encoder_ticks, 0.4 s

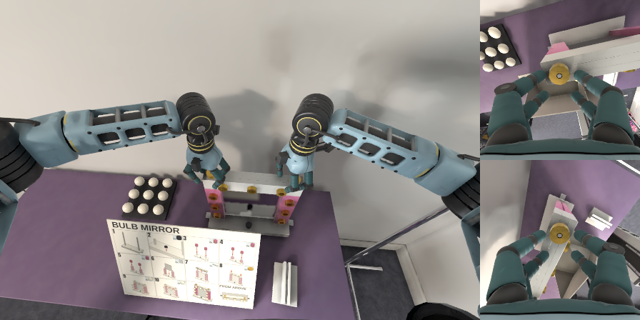R joints 63 45 -69 111 -107 97 48, 432 -155 1064, -1 1 -100, -97 -24 1, 40, tips 19 -28 131, 19 28 131, -19 26 131, -19 -26 131. L joints 85 30 -95 99 -95 84 -40, 451 71 1060, -1 0 -100, -35 -94 1, 39, tips 19 28 131, 19 -28 131, -19 -26 131, -19 26 131. Torso joints 853. Base. Head -2 52. Camera 130 -4 1546, 61 -3 -79, -4 -100 0
2764,2559,1260,3315,835,3154,2595,40,19,-28,131,19,28,131,-19,26,131,-19,-26,131,3016,2384,970,3179,969,3000,1591,39,19,28,131,19,-28,131,-19,-26,131,-19,26,131,853,0,0,2048,2021,2639

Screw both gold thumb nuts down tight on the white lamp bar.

2791,2605,1222,3353,864,3130,1935,40,19,-28,131,19,28,131,-19,27,131,-19,-27,131,3016,2384,970,3179,969,3000,1589,39,19,27,131,19,-27,131,-19,-27,131,-19,28,131,853,0,0,2048,2021,2639
